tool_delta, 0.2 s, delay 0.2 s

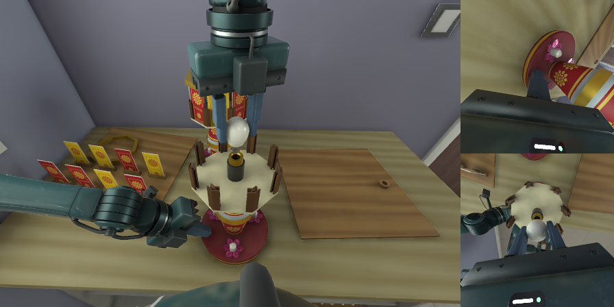R 10 173 250, 0 100 0, 94 0 34, 39. L -60 447 228, 61 77 20, 73 -64 24, 0. Base. Head 6 41. Camera 482, 0 66 75, 100 0 0

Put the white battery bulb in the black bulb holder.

R500501502500500500495 L500500500 B500500500 E500500
